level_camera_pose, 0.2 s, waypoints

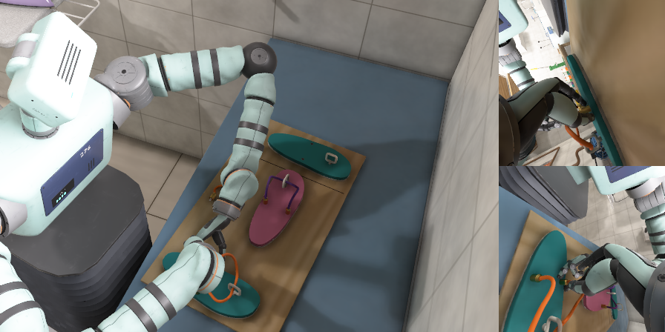R -69 991 532, 29 95 13, -43 1 90, 15, tips 13 22 104, 13 60 105, 5 37 61. L -53 1039 545, 23 51 -83, 96 0 27, 9, tips 13 -25 105, 13 -56 105, 5 -37 62. Base. Camera 1874, 2 78 63, 100 -3 0
R483748383529595513457501590015t500500500i500500500m500500500 L487760386523551417596500527009t500500500i500500500m500500500 B500500500

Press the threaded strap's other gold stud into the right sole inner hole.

R479741381528595513457500590013t500501500i500497500m500500501 L486758387523552417596500527009t503501500i499501500
